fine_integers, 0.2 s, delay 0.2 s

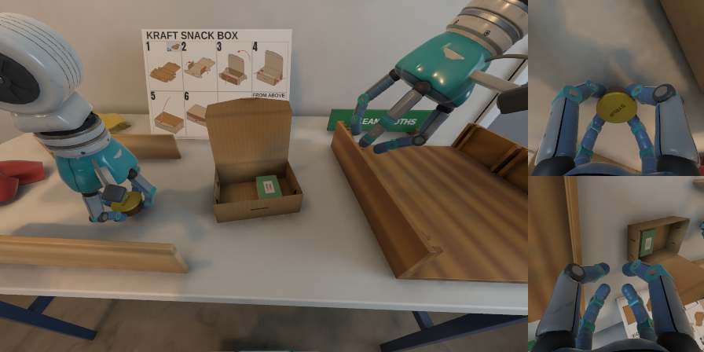R 404 -162 941, 8 44 -90, 64 67 38, 26, tips 0 -20 124, 20 0 123, 0 20 123, -20 0 123. L 370 240 831, 9 10 -99, -100 -1 -9, 36, tips 0 26 123, 25 0 123, 0 -24 122, -25 0 122. Base. Head 0 40. Camera 161 0 1068, 76 0 -64, 0 -100 0
40449,-16176,94091,-10430,-27986,-6879,2645,0,-1986,12359,1951,0,12342,0,1999,12329,-1960,0,12296,37008,24029,83061,-21470,21055,27,3627,0,2572,12262,2488,0,12262,0,-2395,12240,-2476,0,12230,0,0,0,-7,6997

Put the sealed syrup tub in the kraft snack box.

40437,-16180,94096,-10430,-27988,-6881,2657,0,-2010,12368,1939,0,12346,0,1910,12246,-1948,0,12300,35833,20551,87753,-19888,21992,-2075,2169,0,1504,11824,957,0,11645,0,-989,11640,-981,0,11638,-19,0,1,-4,6992
